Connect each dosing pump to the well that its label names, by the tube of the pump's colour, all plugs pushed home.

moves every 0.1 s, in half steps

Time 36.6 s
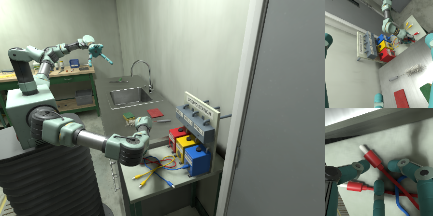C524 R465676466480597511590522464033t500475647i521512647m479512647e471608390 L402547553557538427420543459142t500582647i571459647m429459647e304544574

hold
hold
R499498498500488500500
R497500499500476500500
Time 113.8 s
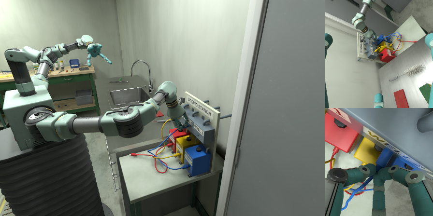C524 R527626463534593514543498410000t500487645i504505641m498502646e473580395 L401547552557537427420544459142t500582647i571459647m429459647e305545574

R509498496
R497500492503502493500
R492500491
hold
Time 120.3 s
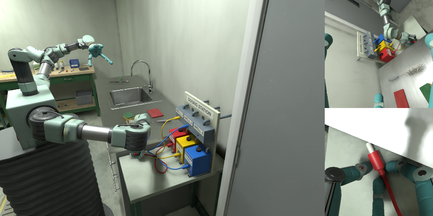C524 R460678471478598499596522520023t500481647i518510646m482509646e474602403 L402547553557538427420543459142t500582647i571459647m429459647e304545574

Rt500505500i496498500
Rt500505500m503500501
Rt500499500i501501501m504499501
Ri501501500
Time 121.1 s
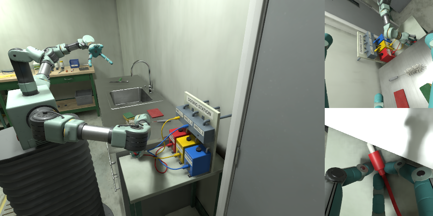C524 R460679471478598499595522520014t500483647i516509645m492504646e474603403 L402547553557538427420543459142t500582647i571459647m429459647e304545574

Rm503499501
Rm503499501
Rt500501500i501501501m500501500
Rt500515493i483491491m516491488
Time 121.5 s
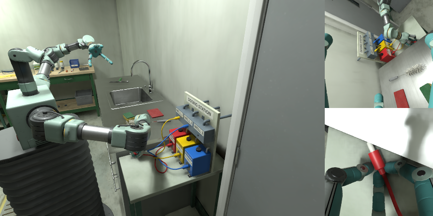C524 R460679471478598499595522520012t500483647i516509645m495502646e474603403 L402547553557538427420543459142t500582647i571459647m429459647e304545574

Rt500528482i468482476m530483470
Rt500534474i461478462m537480456
Rt500530477i467481467m533481461
Rt500529478i468482469m533481462
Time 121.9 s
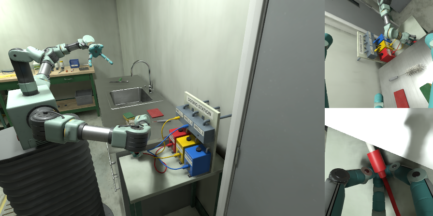C524 R460680470478597498595522520000t500491643i508504641m500500642e474603403 L402547553557538427420543459142t500582647i571459647m429459647e304545574

Rt500497504i504503506m497502505
hold
Rt500500503i502502504
Rt500505500i499500502
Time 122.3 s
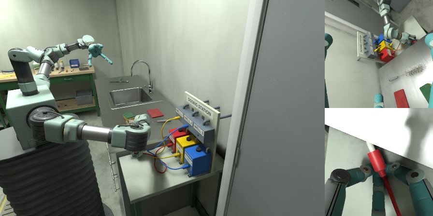C524 R460679470478597498595522520001t500487647i509505645m497501646e474603403 L402547553557538427420543459142t500582647i571459647m429459647e304545574

R499498498t500507499i498499502
Rt500508499i498499501
Ri497499500
Ri496498500
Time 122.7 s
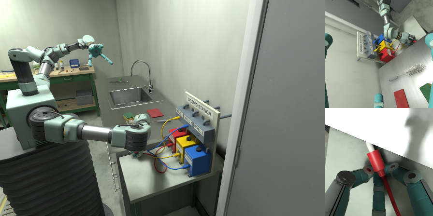C524 R460678470478597498595522520000t500491649i508505647m496502647e474602403 L402547553557538427420543459142t500582647i571459647m429459647e304545574

Ri495498500
Rt500508496i495498497m505497497
R498500497t500504497i498499498m502498498
R498498497t500494498i506503499m493503499
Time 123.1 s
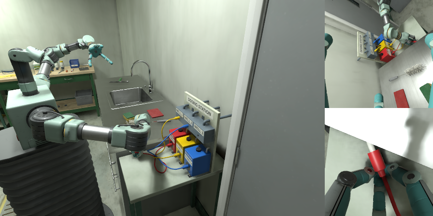C524 R460678471478597498595522520000t500492648i508504647m496503647e474602403 L402547553557538427420543459142t500582647i571459647m429459647e304545574

R498494497t500486499i512507500m485508500
R499490498t500485499i512507500m484508500
R499482496
R500474493m494503500
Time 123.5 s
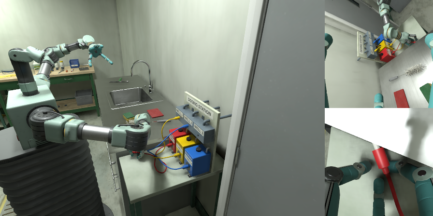C524 R460677470478597498595522520028t500477647i519511646m481511646e474602403 L402547553557538427420543459142t500582647i571459647m429459647e304545574

R499470491
R499468491i501501500
R500474493
hold
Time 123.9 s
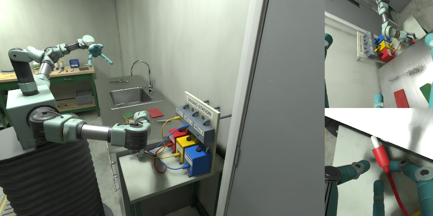C524 R460673469478597498595522520033t500476647i521512647m479512646e474599401 L402547553557538427420543459142t500582647i571459647m429459647e304545574

hold
R499496498
hold
hold
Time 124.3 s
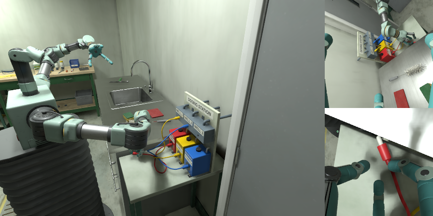C524 R460672469477597498595522520033t500476647i521512647m479512646e474599401 L402547553557538427420543459142t500582647i571459647m429459647e304545574

R501502504500504500500
R504506509500510500500
R504516514500514500500
R504522517500514500500
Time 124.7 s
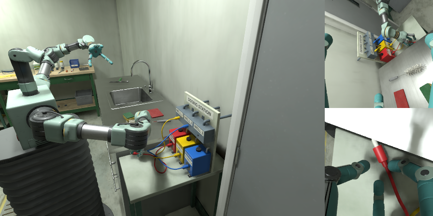C524 R461674471477597499596522515033t500476647i521512647m479512646e474600402 L402547553557538427420543459142t500582647i571459647m429459647e304545574

R501528512500510500500
R497528507
R497524502
R496518501
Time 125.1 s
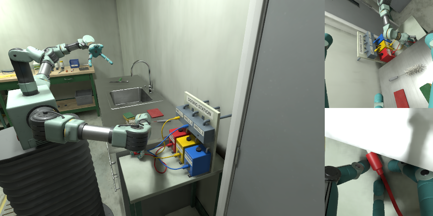C524 R461678472477597500597522512032t500476647i521512646m479511646e474603404 L402547553557538427420543459142t500582647i571459647m429459647e304545574

R497510499
hold
Rm499503502
Ri501501501
hold
Rm499504502
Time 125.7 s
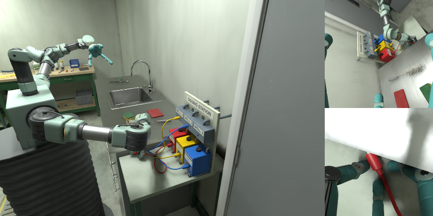C524 R461678473478598500597522512031t500476647i520511646m479510645e474603404 L402547553557538427420543459142t500582647i571459647m429459647e304545574

Rt500505500i497499501m503501502
Rm503500501
Rt500505500i496498500m503500501
Rt500505500i496498500m504500501
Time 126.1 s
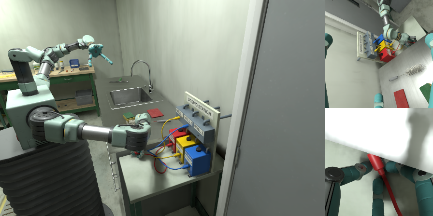C524 R461678473478598500597522512025t500480647i518510646m482509646e474603404 L402547553557538427420543459142t500582647i571459647m429459647e304545574

Rt500505500m503500501
Rt500505500i497499501m503500501
Rt500499500i501501501m503500501
Rt500499499m503500501
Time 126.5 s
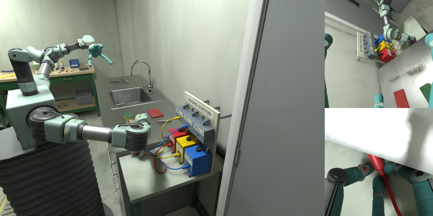C524 R461678473478598500597522512017t500483647i515508646m486507646e474603404 L402547553557538427420543459142t500582647i571459647m429459647e304545574

Rm503500501
Rm503499501
Rm503499501
Rm503499501
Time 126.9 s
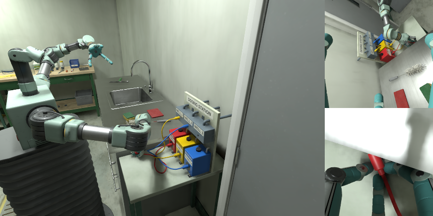C524 R461679473478598500597522512014t500482646i515508646m490504646e474603404 L402547553557538427420543459142t500582647i571459647m429459647e304545574

Rm503499501
Rm504499501
Rm504499500
Rt500507497i492496497m508497495
